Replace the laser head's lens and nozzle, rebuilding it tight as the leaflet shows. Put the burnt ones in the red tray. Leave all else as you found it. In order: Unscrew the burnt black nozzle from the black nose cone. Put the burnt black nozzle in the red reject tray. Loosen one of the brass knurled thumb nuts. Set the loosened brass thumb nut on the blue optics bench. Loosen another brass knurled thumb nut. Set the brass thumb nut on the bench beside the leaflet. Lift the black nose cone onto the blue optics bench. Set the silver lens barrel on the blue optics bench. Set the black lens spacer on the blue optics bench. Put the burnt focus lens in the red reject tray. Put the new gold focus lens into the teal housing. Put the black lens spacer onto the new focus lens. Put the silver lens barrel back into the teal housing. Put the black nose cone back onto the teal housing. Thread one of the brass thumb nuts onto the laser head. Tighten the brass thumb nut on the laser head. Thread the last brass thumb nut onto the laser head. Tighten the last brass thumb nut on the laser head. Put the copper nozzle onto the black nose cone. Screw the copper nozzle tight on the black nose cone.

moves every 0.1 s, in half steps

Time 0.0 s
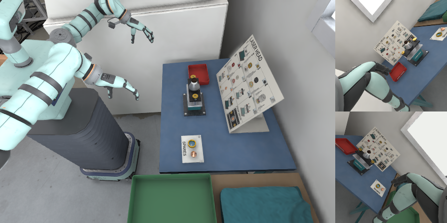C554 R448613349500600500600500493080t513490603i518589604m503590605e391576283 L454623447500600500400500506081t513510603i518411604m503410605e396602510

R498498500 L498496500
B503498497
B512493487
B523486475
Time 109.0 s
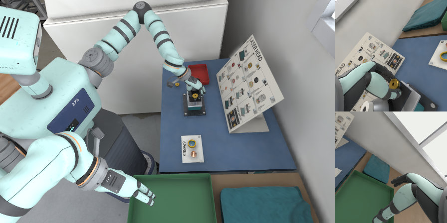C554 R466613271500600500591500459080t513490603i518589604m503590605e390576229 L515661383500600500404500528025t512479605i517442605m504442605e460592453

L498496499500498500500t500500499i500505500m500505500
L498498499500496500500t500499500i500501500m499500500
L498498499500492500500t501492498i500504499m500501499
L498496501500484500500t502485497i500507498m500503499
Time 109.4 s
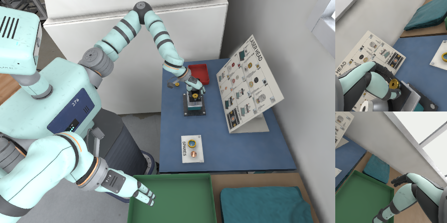C554 R466613271500600500591500459080t513490603i518589604m503590605e390576229 L515661383499600500403499523023t512479605i518443605m503443605e461592452

L498496501500462500500t502481495i500510497m500505498
L498496499500438500500t502485496i499508498
L499496498502414501500t501489497i499507498m500503499
L501496498502398501500t501487497i499508498e561496423
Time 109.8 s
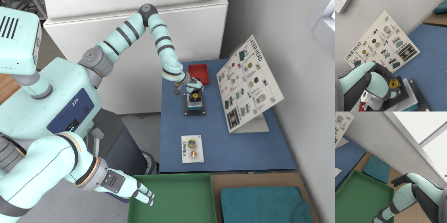C554 R466613271500600500591500459080t513490603i518589604m503590605e390576229 L515661383499600499404499471021t512478605i518443605m503444605e468592446

L500496500502392499500t502485496i500509498m500504499
L498496499502390499500t502483495i500510497
L498496501502390501500i499509497
L498496501502390501500t503483495
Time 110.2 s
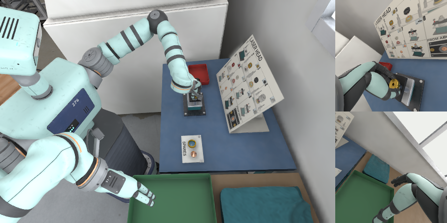C554 R466613271500600500591500459080t513490603i518589604m503590605e390576229 L516661383499600499457499410021t512478605i518444605m503444605e478592429

L498496501502390501500m501504498
L498496501502390501500
L498496501502392499500
L498496501501392498500
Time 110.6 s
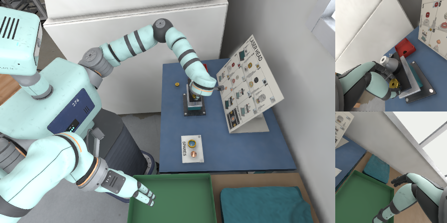C554 R466613271500600500591500459080t513490603i518589604m503590605e390576229 L516661383500600500539500408021t512477605i518443605m504444605e483595419

L498496501500392500500
L496498501500392500500
L496498501500392500500
L496496501500392500500e496556532
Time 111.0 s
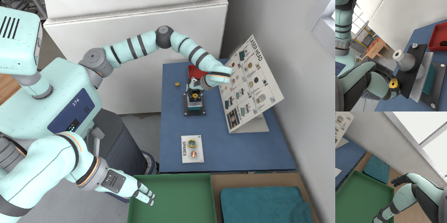C554 R466613271500600500591500459080t513490603i518589604m503590605e390576229 L516661384500600500595500468021t513477605i518443605m504444605e484604420

L496496501500392500500
L496498501500392500500
L496498501500392500500
L496496501501392498500e462568567
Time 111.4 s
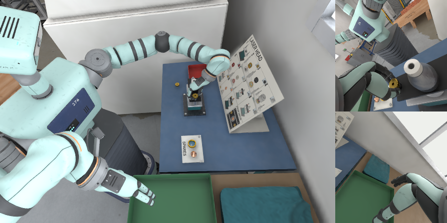C554 R466613271500600500591500459080t513490603i518589604m503590605e390576229 L515661384499600500588500548021t512477605i518443605m504444605e480617432

L496498499501392498500
L496498499500390500500
L496496499498390499500
L497496497499392498500e442544557
